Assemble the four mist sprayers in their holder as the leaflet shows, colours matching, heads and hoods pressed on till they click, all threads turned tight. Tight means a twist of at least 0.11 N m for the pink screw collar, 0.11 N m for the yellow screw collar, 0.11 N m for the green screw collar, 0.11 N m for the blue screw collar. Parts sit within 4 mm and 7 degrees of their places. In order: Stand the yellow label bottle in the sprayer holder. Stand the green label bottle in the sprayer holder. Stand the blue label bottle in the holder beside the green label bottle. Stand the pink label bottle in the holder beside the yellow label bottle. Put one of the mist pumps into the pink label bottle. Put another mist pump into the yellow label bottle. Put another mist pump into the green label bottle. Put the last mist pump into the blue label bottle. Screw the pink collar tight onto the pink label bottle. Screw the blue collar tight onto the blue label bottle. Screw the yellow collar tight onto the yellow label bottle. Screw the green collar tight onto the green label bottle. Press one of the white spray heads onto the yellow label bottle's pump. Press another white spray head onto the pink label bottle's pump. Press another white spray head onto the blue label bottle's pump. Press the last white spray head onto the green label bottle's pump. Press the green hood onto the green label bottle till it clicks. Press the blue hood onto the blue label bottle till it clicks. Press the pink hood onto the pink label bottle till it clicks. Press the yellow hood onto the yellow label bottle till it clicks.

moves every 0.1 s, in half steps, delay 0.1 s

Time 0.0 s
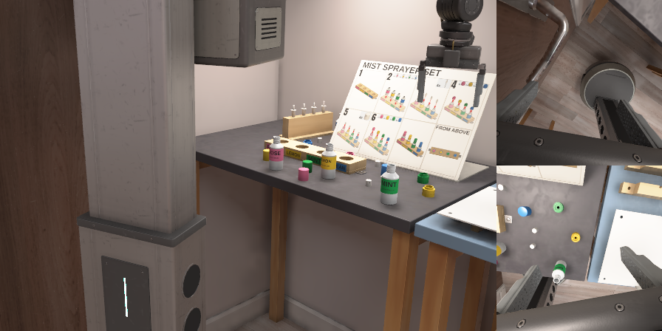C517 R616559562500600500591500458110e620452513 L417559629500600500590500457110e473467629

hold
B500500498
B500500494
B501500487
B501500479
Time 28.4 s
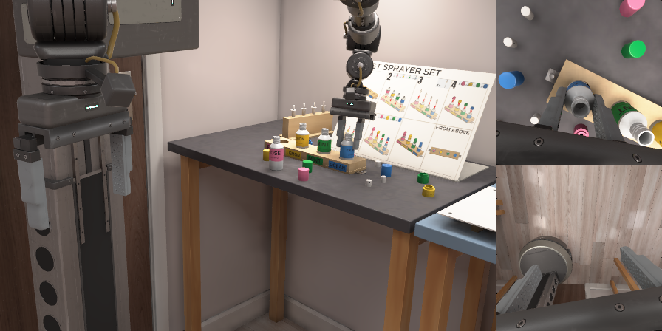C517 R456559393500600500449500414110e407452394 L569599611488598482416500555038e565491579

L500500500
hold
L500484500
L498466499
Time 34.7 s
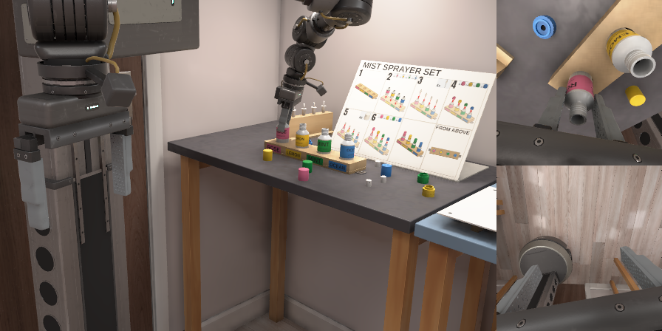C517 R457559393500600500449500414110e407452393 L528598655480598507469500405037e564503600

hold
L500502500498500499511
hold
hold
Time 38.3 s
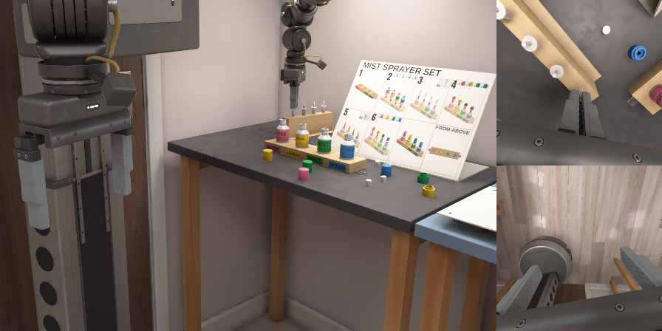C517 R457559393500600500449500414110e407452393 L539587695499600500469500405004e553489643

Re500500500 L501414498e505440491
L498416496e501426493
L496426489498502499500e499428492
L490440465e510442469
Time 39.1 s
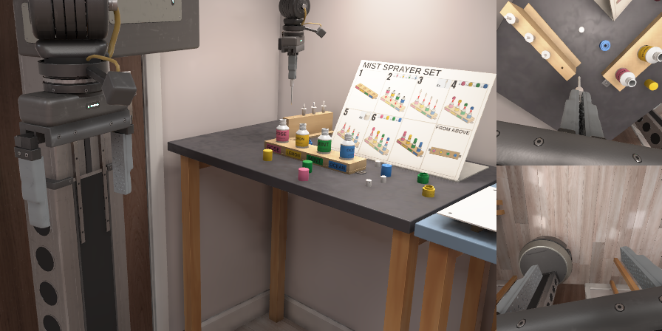C517 R457559393500600500449500414110e407452393 L535561682501600500469501405004e556467633

L465472374
L470506393
L477536415
L486554449
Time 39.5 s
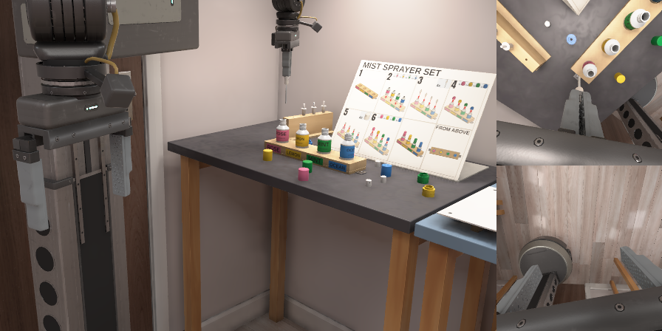C517 R456559393500600500449500414110e407452394 L529558659501600501469501405004e561462616

L494550476
L497532495
hold
hold
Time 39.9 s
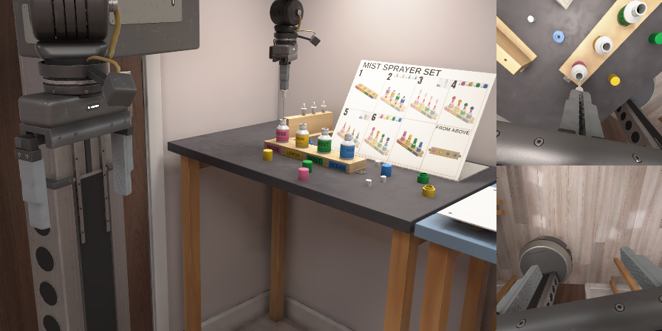C517 R457559393500600500449500414110e407452393 L528566655500600500469500405004e563468614

hold
hold
L500520500
L502542501
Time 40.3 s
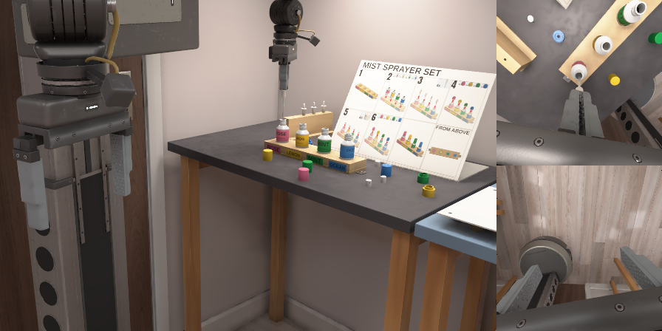C517 R457559393500600500449500414110e407452393 L528566654500600500469500405004e563468614

L500566500
L500574500
L500570500
L500556500
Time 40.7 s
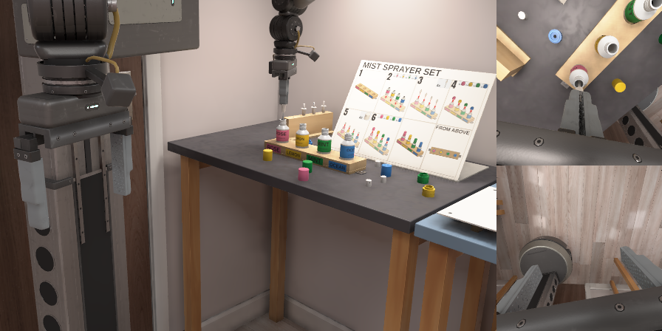C517 R457559393500600500449500414110e407452393 L528579654500600500469500405004e563476616

L500544500
L498538499
L500524500
hold
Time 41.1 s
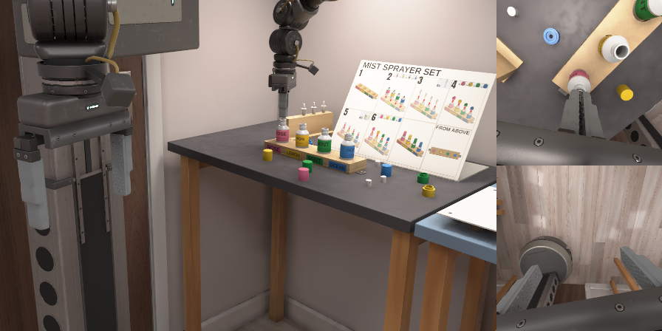C517 R457559393500600500449500414110e407452393 L528588654500600500469500405004e563484618

hold
hold
L500500500500498500516
hold
hold
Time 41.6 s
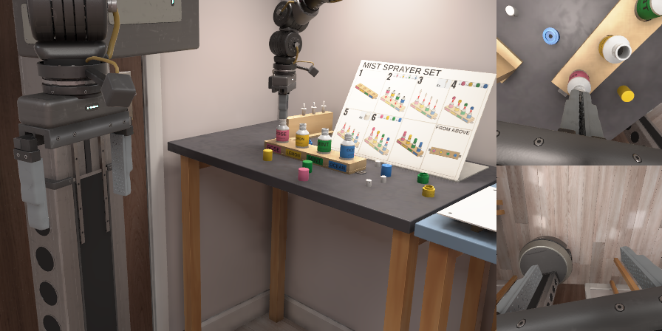C517 R457559393500600500449500414110e407452393 L528588654500600500469500405004e563485618

hold
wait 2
L499488502
L499468502
L500454503
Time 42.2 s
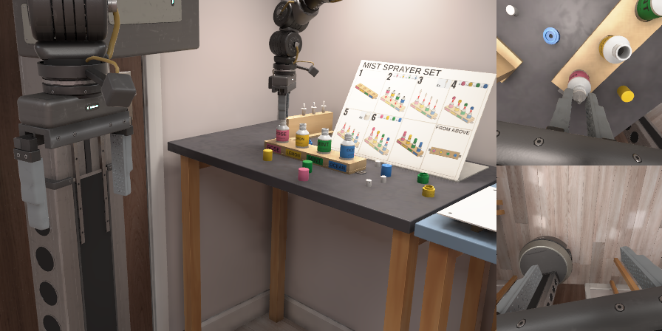C517 R457559393500600500449500414110e407452393 L528588655500600500469500405020e563485618

L503450505
L511458525
L525472555
L536488588
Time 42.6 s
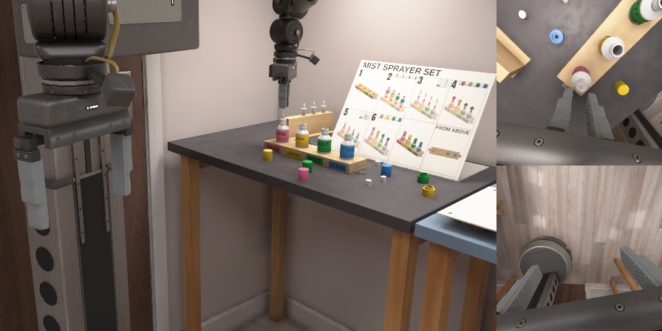C517 R457559393500600500449500414110e407452393 L529579656500600500470500405020e563478617

L545498611
L550502623
L552506625
L551510619
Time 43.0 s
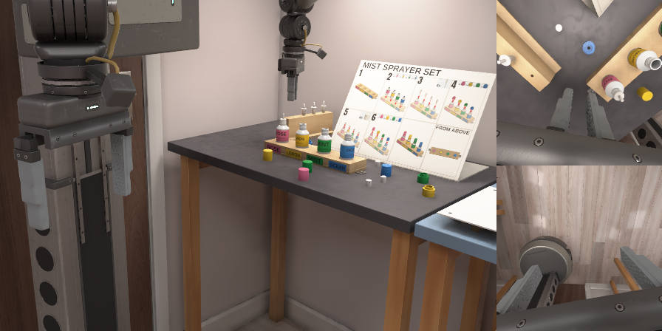C517 R457559393500600500449500414110e407452393 L537577675500600500469499405020e560477628

L548514614
L541518594
L528522566
L517520538
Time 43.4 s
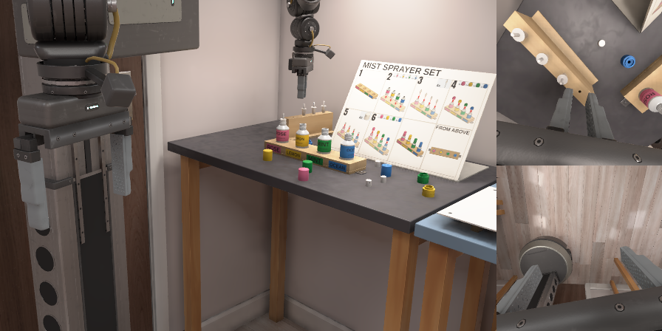C517 R457559393500600500449500414110e407452393 L546580696499600499469499405020e552480644

hold
hold
hold
hold
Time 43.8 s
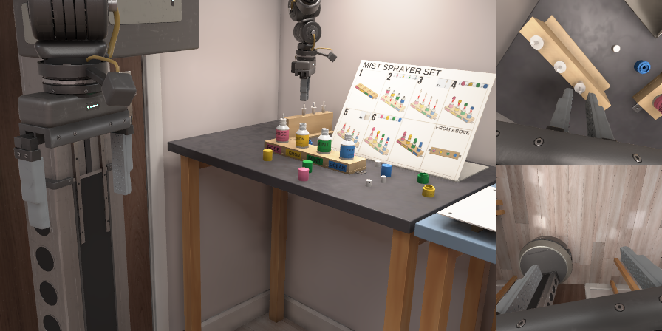C517 R457559393500600500449500414110e407452393 L548582701500600500470500405020e549482649

L500514500501502498500
L502528501
L500536500
L500532500500500500480
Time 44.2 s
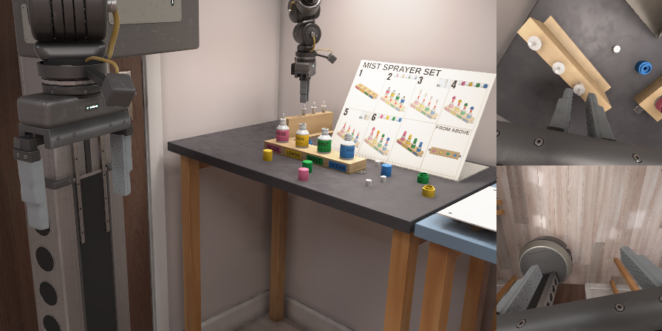C517 R457559393500600500449500414110e407452393 L548585701500600500469500405020e549483649

L500520500
hold
hold
hold
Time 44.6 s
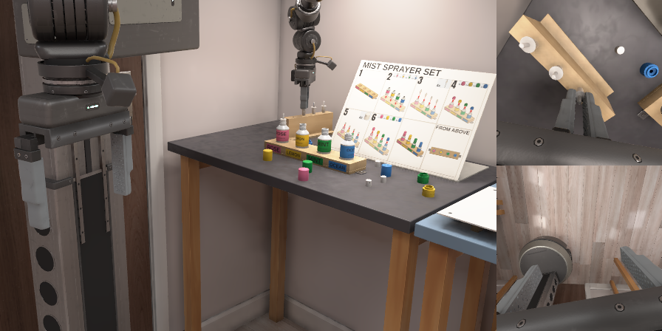C517 R457559393500600500449500414110e407452393 L548589701500600500469500405005e548485650

hold
L500496500
L500478500
L500456500
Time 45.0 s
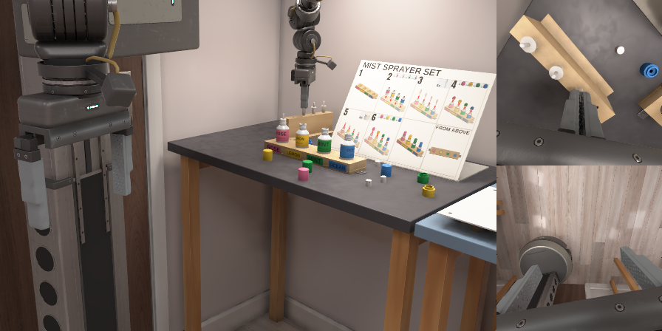C517 R457559393500600500449500414110e407452393 L548588701500600500469500405004e548485650

L498430499
L498414499
L498418496
L498432490e513470475
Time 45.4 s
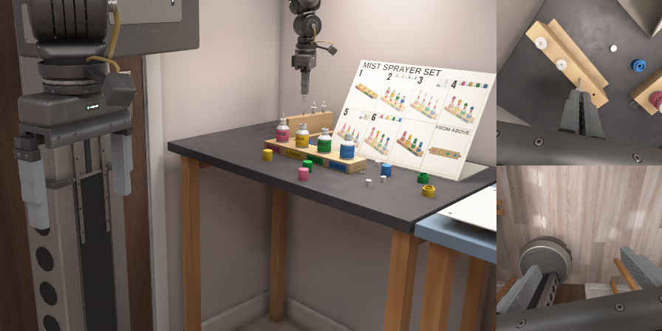C517 R457559393500600500449500414110e407452393 L548575701501600501469501405004e550478647

L496450465
L493464434e530468439
L491470399e536454417
L488474378
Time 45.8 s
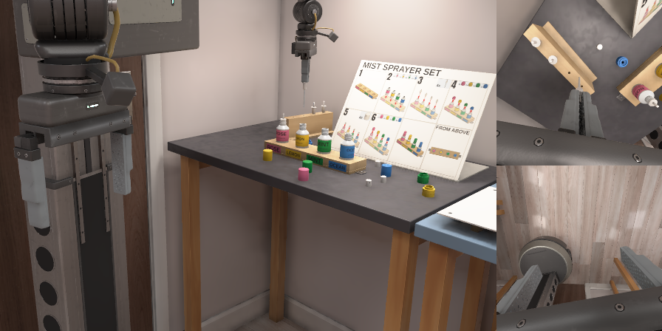C517 R457558393500600500449500414110e407452394 L547566693501600501469501405004e554472639

L486476365
L484480364
L485484362
L486492365
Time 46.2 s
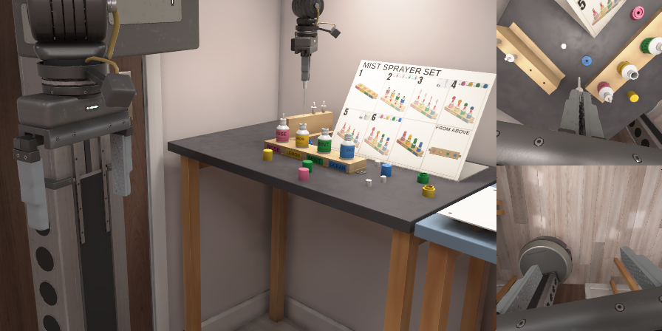C517 R457559393500600500449500414110e407452393 L545561668501600501469501405004e561466619

L485504369
L486516381
L490528416
L494534451
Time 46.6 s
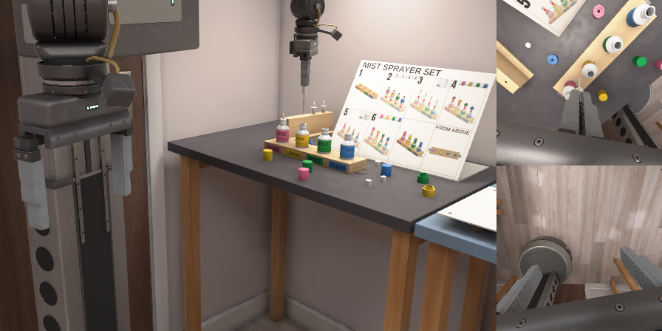C517 R457559393500600500449500414110e407452394 L542562644501600501469501405004e564464597

L497526482
hold
hold
hold
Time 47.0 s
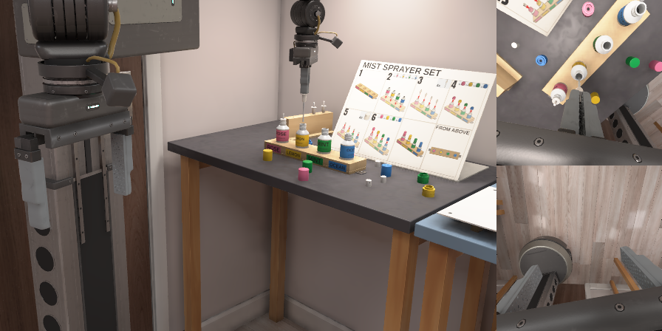C517 R457559393500600500449500414110e407452393 L542566640500600500469500405004e565468592

hold
hold
L502520501
L500542503
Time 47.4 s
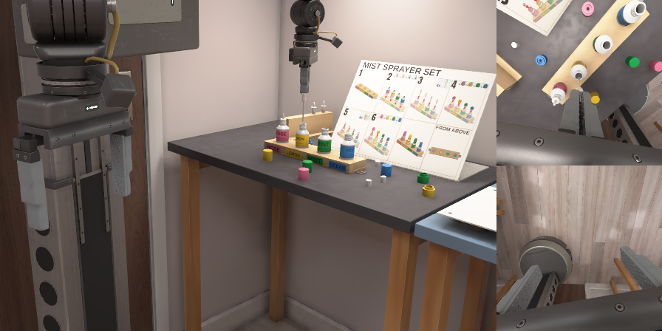C517 R457559393500600500449500414110e407452393 L542566640500600500469501405004e565468592

L500568503
L502576501
L501570498
L498558499
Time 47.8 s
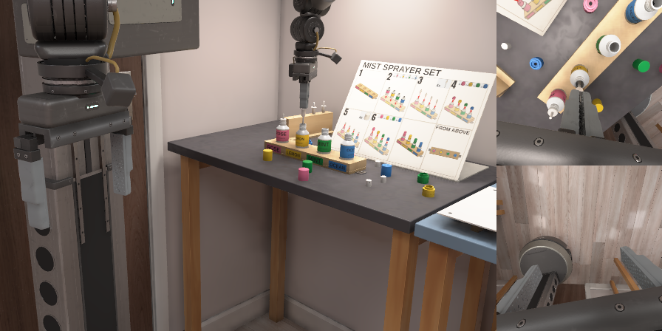C517 R457559393500600500449500414110e407452393 L542579640500600500469500405004e566477594

L500544500
L499536502
L500522500
hold
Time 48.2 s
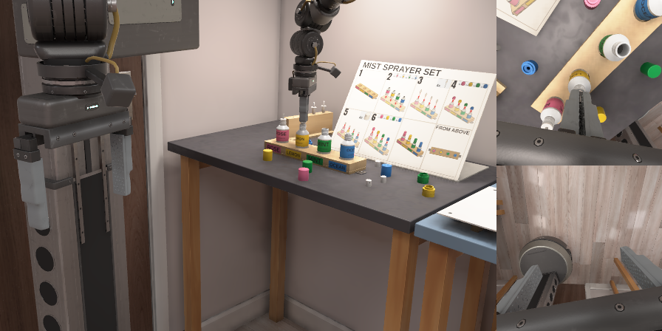C517 R457559393500600500449500414110e407452393 L542588640500600500469500405004e566486594

hold
L500500500
hold
L500500500500500500516
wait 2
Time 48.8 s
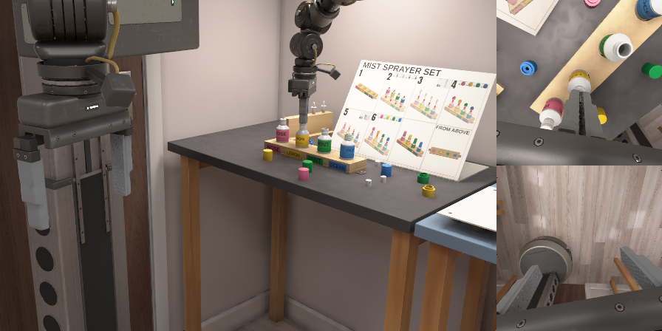C517 R457559393500600500449500414110e407452393 L542588640500600500469500405004e566487594

hold
hold
hold
L500488500
L500468500
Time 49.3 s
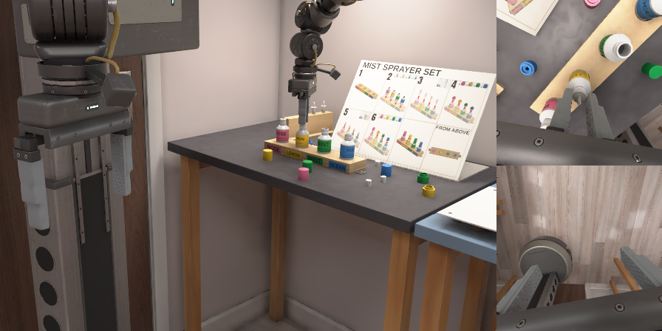C517 R457559393500600500449500414110e407452393 L542588640500600500469500405020e566487594

L500452503
L499450510
L506460534
L514474567
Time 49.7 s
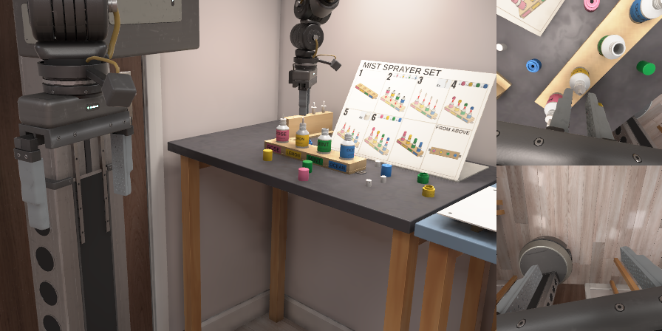C517 R457559393500600500449500414110e407452393 L542581641500600500469501405020e566481594

L524488602
L529496627
L530500638
L531502641
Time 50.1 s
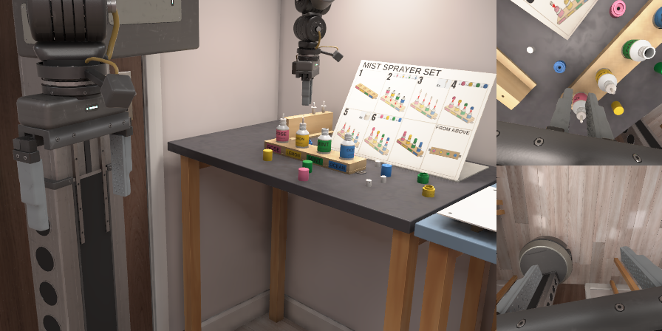C517 R457559393500600500449500414110e407452393 L546577657500600500469500405020e565479608

L531504641
L530506638
L530510638
L530514632
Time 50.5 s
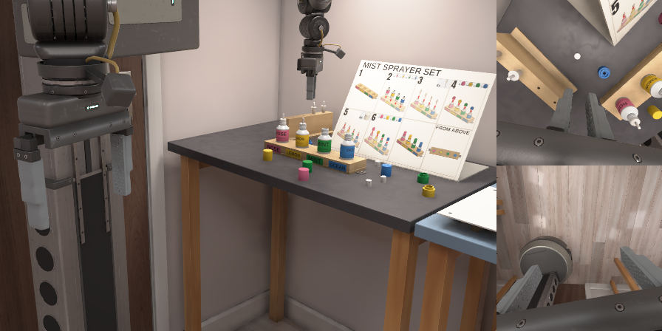C517 R457559393500600500449500414110e407452393 L552578684500600500469500405020e559480631

L525518610
L520522579
L512518544
L506510518
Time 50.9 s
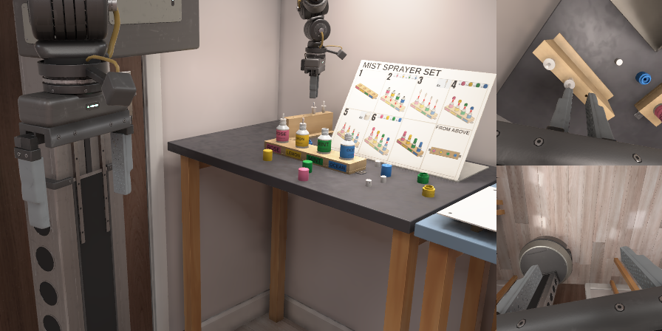C517 R457558393500600500449500414110e407452393 L556581706500600500469500405020e548484651

L503502503
hold
hold
L500514500
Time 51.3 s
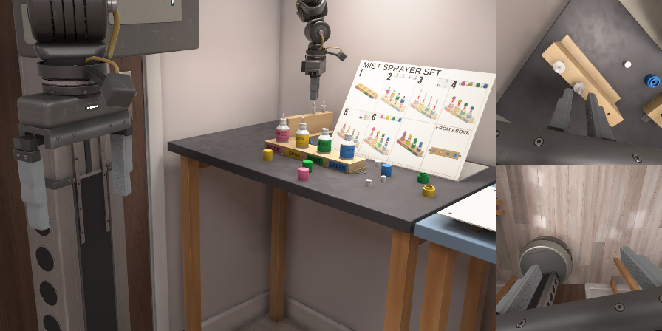C517 R457559393500600500449500414110e407452393 L557582708500600500469500405020e545485654

L502526501
L500534500
L500530500500500500480
L500518500
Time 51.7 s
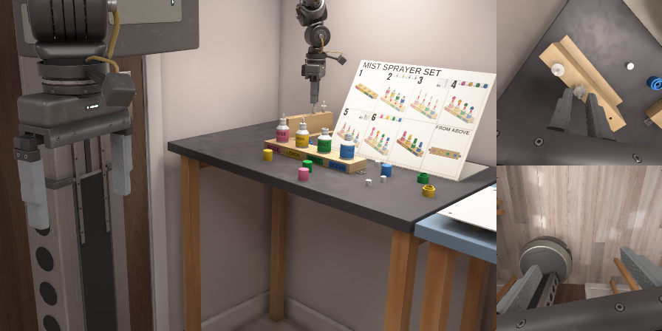C517 R457559393500600500449500414110e407452393 L557586708500600500469500405020e545487655

hold
hold
L500498500
L500478500
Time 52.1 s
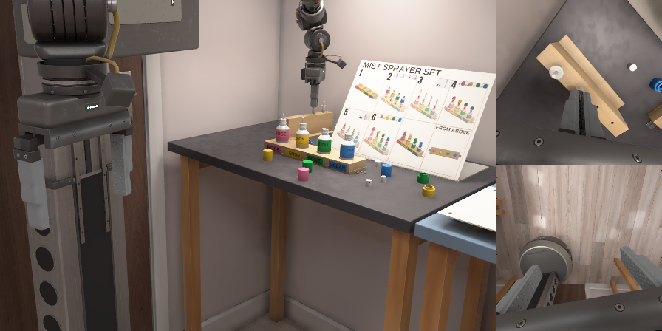C517 R457559393500600500449500414110e407452393 L557589708500600500469500405004e544488655

L500454500
L501426498
L500410497
L500418494
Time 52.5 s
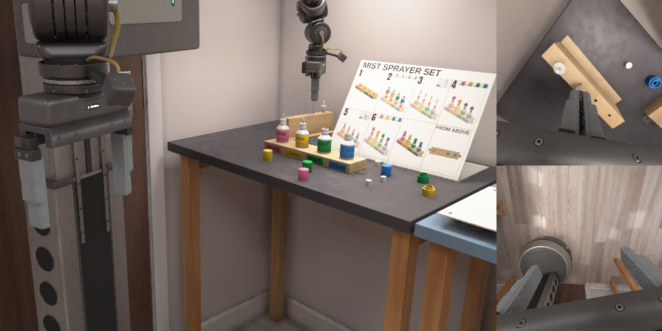C517 R457559393500600500449500414110e407452393 L557581708500600500469500405004e546484654

L499436486e511454481
L499458457
L499472423
L498480388
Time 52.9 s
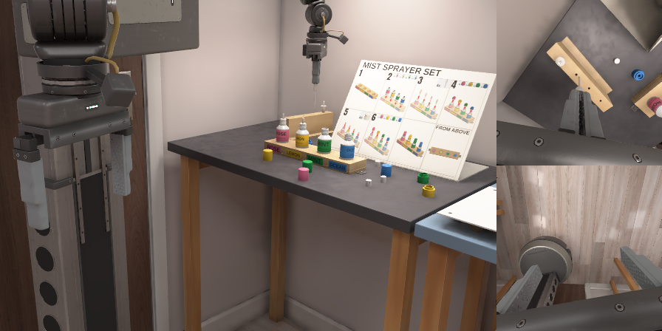C517 R456559393500600500449500414110e407452393 L557568705501600500469501405004e549475648

L497484367
L497488354
L497490354
L496494356
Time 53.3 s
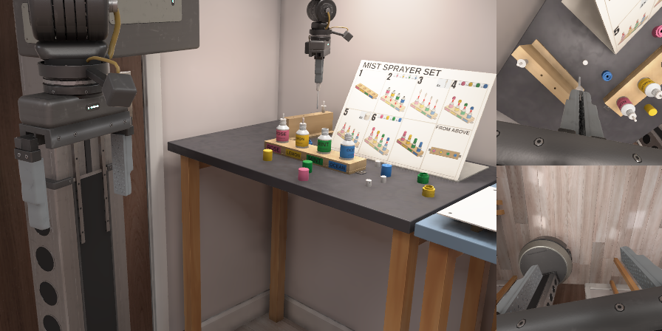C517 R457559393500600500449500414110e407452393 L557565681501600501469501405004e560470626

L495496357
L496498356
L497498354
L496502358
